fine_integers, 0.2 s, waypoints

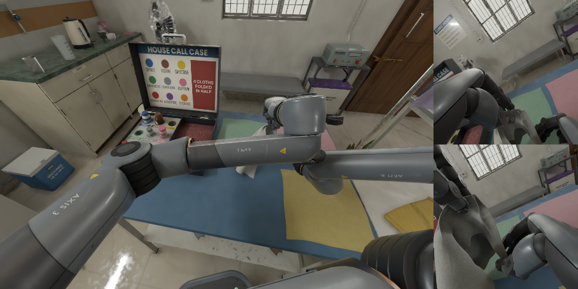R 501 -294 70, 60 65 -46, 73 -68 -1, 10, tips 17 32 123, 25 59 124, 6 58 124, -13 40 67. L 503 -286 192, 30 -12 -95, -94 14 -32, 0, tips 16 -35 125, 24 -52 125, 6 -51 124, -14 -43 56. Base. Head -11 46. Camera 129 -16 521, 68 -14 -72, -20 -98 0
50140,-29367,7022,-21820,-9449,-13178,1009,1712,3216,12323,2462,5937,12444,560,5813,12444,-1313,4049,6659,50341,-28605,19185,-19205,22480,-4356,0,1586,-3490,12478,2385,-5152,12517,560,-5118,12442,-1361,-4335,5603,0,0,0,-2000,7991

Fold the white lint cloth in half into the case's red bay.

50002,-29269,6949,-21820,-9454,-13174,0,1715,3749,12324,2439,5199,12451,560,5006,12451,-1310,4007,6730,50352,-28609,19182,-19206,22478,-4353,0,1842,-5685,11779,2279,-3985,12106,560,-4474,12058,-1342,-4344,5604,-2,0,4,-1953,8002
